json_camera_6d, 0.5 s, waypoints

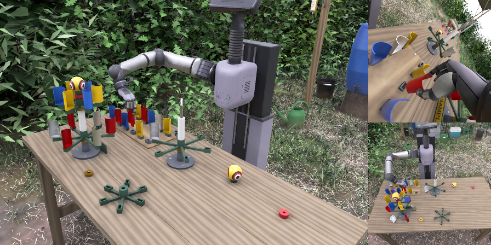R -257 -54 1473, -2 91 41, 67 31 -68, 24, tips 13 12 104, 13 61 105, 5 36 57, -9 34 51. Base. Camera 686, 2 -91 -41
{"arm": {"position": [-0.257, -0.054, 1.473], "rotation": [0.745, -0.258, 0.615, 0.667, 0.315, -0.675], "gripper": 0.024, "thumb": [0.013, 0.012, 0.104], "index": [0.013, 0.061, 0.105], "middle": [0.005, 0.036, 0.057], "ring": [-0.009, 0.034, 0.051]}, "base": [0.000, 0.000, 0.000]}

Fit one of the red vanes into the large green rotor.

{"arm": {"position": [-0.224, -0.117, 1.429], "rotation": [0.823, -0.214, 0.526, 0.568, 0.343, -0.748], "gripper": 0.010, "thumb": [0.014, 0.027, 0.102], "index": [0.014, 0.047, 0.102], "middle": [0.005, 0.036, 0.054], "ring": [-0.009, 0.035, 0.049]}, "base": [0.000, 0.000, 0.000]}
